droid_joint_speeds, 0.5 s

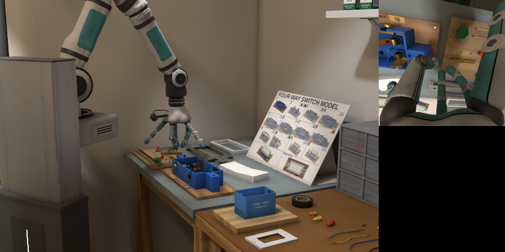R joints 30 17 132 0 30 -40, 395 -196 82, 2 -1 -100, 99 17 2, 18, tips 0 -17 146, 112 -36 130, 10 14 146, -10 14 147, -113 -37 129. Torso joints 777. Base. Camera -1103 -1153 521, 84 51 -20, 52 -86 -1

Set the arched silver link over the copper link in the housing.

[-0.55, 0.15, -0.24, -0.03, 0.12, -0.20, 0.89, 0.000, 0.000, 0.000, 0.000, 0.000, 0.000, 0.000, 0.000, 0.000, 0.000, 0.000, 0.000, 0.000, 0.000, 0.000, 0.000, 0.000, 0.000, 0.000]
